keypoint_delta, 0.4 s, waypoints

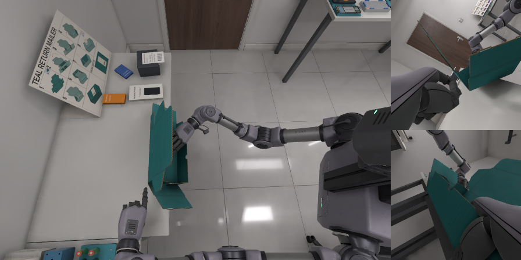R -83 884 298, -71 59 -39, -17 -68 -72, 96, tips 16 -8 124, 26 105 124, 5 107 126, -16 107 122, -39 101 104. L -184 756 34, -29 83 48, -28 41 -87, 0, tips 33 -78 94, 26 -107 124, 5 -40 64, -11 -37 59, -27 -36 55. Base. Camera 1667, 3 91 40, 100 -3 0

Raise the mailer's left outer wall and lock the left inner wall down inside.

R492510500505496487508511505t500499500i500500500m500485502r500500500l499501499 L500509542500502496500502496t500500500i500497498m500500500r500500500l500500500 B501500500
